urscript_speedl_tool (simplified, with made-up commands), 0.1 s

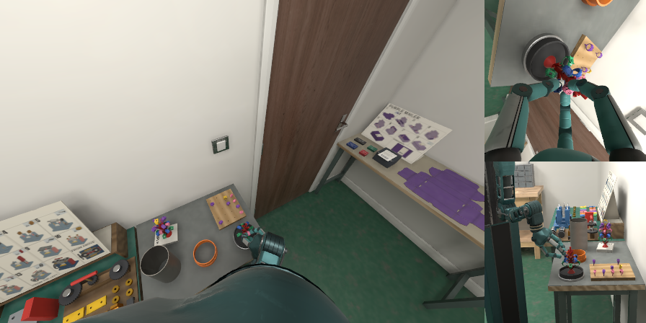R 34 759 261, -35 69 63, -33 -72 61, 15, tips 0 -20 153, 12 7 154, -12 7 153. Base. Head 20 47. Camera 880, 0 73 68, 100 0 0

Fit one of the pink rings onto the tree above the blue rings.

speedl(in_tool([0.000, 0.000, 0.000, 0.00, 0.00, 0.00]), a=5)
rq_move(233)
set_thumb([0.000, 0.000, 0.000])
set_index([0.018, 0.014, 0.010])
set_middle([-0.014, 0.014, 0.010])
set_base([0.000, 0.000, 0.00])
set_head([0.00, 0.00])
